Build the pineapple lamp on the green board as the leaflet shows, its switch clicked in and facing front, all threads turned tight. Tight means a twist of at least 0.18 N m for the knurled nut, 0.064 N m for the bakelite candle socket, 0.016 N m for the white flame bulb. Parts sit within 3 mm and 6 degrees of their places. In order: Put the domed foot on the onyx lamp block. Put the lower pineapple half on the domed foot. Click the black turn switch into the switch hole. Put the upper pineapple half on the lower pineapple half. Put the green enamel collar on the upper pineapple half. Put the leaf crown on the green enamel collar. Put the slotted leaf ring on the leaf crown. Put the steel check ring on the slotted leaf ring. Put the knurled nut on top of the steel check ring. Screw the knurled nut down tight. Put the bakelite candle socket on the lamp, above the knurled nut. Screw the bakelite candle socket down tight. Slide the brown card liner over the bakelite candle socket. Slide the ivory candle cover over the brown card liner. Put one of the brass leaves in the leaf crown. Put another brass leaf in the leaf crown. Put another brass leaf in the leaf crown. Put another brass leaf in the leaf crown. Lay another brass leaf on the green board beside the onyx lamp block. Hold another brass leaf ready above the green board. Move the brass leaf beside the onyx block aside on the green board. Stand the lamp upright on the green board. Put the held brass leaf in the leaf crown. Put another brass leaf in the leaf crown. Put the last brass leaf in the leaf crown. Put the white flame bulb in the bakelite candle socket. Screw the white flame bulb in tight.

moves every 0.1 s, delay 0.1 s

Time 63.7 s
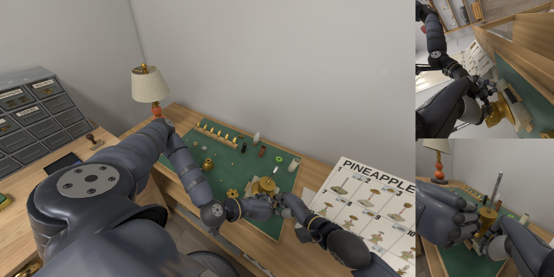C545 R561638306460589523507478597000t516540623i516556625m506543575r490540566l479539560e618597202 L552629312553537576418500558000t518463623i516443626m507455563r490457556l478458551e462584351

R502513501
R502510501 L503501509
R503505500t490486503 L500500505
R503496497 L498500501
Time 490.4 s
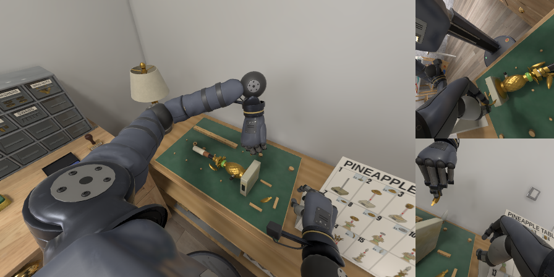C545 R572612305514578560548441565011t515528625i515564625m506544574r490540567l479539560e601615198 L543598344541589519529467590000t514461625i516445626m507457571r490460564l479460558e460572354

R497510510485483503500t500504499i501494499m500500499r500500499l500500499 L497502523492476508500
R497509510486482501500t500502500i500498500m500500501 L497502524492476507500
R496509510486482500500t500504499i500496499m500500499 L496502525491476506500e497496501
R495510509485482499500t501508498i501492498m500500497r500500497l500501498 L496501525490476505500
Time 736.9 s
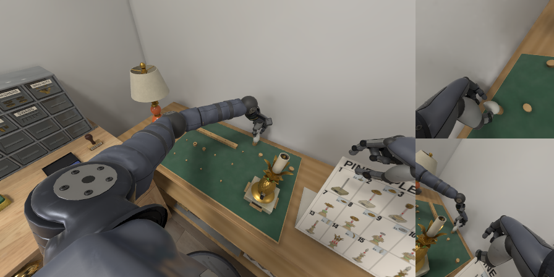C545 R591569306496587549493451587016t515525625i515569625m506543574r490540566l479539559e630551190 L566628393500600500415500448016t515475624i515431625m507457574r490460566l478461560e471579351

hold
Lt500492500i500508500
Lt500489500i500512500
Lt500494500i500508500
Lt501495499i501505499m500500499r500500499l501500499
Lt501494498i501506497m500500497r500500497l501500497
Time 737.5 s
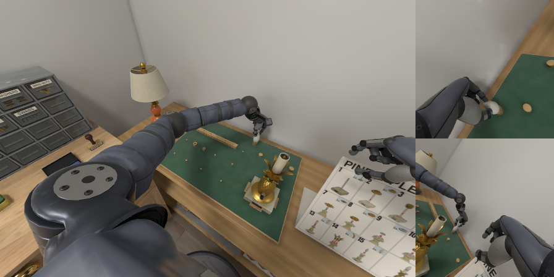C545 R591569306496587549493451587016t515525625i515569625m506543574r490540566l479539559e630551190 L566628393500600500415500448006t515469625i515438626m507457574r490460566l478461560e471579351

Lt501493498
Lt500492498i501508498m500500497r500500497l501500497
Lm500500497r500500497l501500498
Lm500500497r500500497l500500498
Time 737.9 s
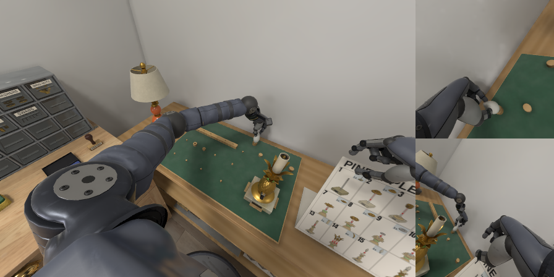C545 R591569306496587549493451587016t515525625i515569625m506543574r490540566l479539559e630551190 L566628393500600500415500448005t515468624i515439625m507457571r490460563l479461557e471579351

Lm500500497r500500497l500500498
L500497500
L500492500t501492498i501507498m500500497r500499498l500499498
L500484499
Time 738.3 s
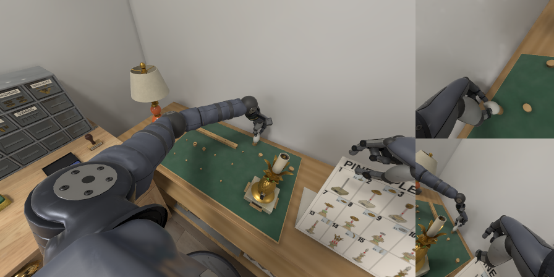C545 R591569306496587549493451587016t515525625i515569625m506543574r490540566l479539559e630551190 L566627393500600500415500448005t515468624i515439626m507457568r490460560l479461554e471578351

L499476498
L499468496m500499498r499499499l500499499e496485505
Re500496499 L499459491e495481506
L498454484e495480506
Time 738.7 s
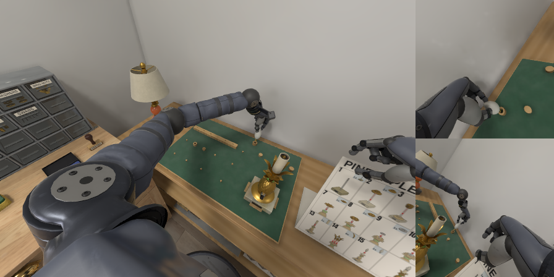C545 R591569306496587549493451587016t515525625i515569625m506543574r490540566l479539559e630551190 L566617392500600500415500448005t515468624i515439626m507456565r490459558l479460553e470574352

L497453477
L496454473
L497455470
L496456468
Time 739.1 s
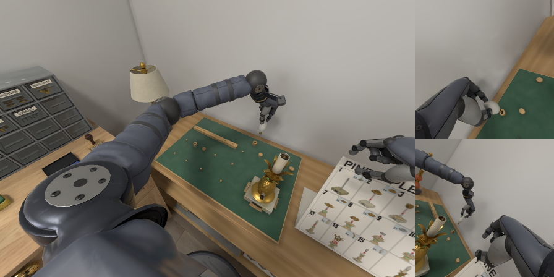C545 R591569306496587549493451587016t515525625i515569625m506543574r490540566l479539559e630549190 L565597383500600500415500448005t515468624i515439626m507455564r490459558l478459552e467566355

L496458466
L496459464
L496460462
L495462461e505480501
